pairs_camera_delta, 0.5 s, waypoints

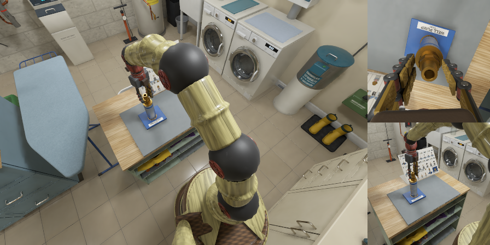R -224 -150 876, 0 50 87, -61 69 -40, 49. Camera 1732, 0 -49 -87

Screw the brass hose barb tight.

position x=-1 y=+0 z=+1 rotation rx=+0.2 ry=-26.3 rz=-45.7
